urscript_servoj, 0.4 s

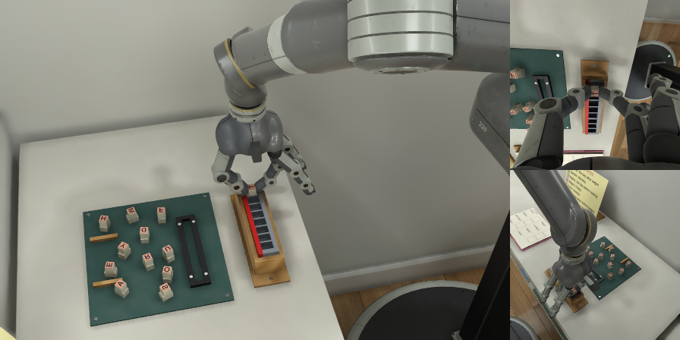R joints -16 63 -55 116 57 58 87, 462 -233 75, -3 1 -100, -99 12 3, 9, tips 0 -17 175, 30 99 175, 0 15 177, -30 99 175. Torso joints 860. Camera 749 579 1001, -24 -65 -72, -94 33 1
servoj([-0.2750, 1.0975, -0.9634, 2.0177, 1.0012, 1.0107, 1.5247])
rq_move(241)
set_thumb([0.000, -0.017, 0.175])
set_index([0.030, 0.099, 0.175])
set_middle([0.000, 0.015, 0.177])
set_ring([-0.030, 0.099, 0.175])
set_torso([0.860])

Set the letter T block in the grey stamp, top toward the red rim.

servoj([-0.2749, 1.0974, -0.9627, 2.0183, 1.0030, 1.0099, 1.5238])
rq_move(235)
set_thumb([0.000, -0.020, 0.175])
set_middle([0.000, 0.017, 0.177])
